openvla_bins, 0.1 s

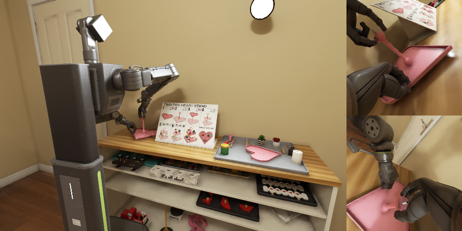R -241 14 1376, 12 99 10, -62 -1 78, 35, tips 12 15 105, 20 63 105, 5 63 105, -8 34 55, -18 33 50. L -326 137 1413, 19 93 32, -92 28 -27, 0, tips 13 -35 104, 22 -44 105, 5 -44 104, -9 -36 47, -18 -35 43. Base. Camera 463, -2 -98 -22

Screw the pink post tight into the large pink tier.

129 128 128 127 90 118 111 128 128 128 128 128 128 128 128 128 128 128 128 128 128 128 128 128 128 128 128 128 0 128 128 128 128 128 128 128 128 128 128 128 128 128 128 128 128 128 128
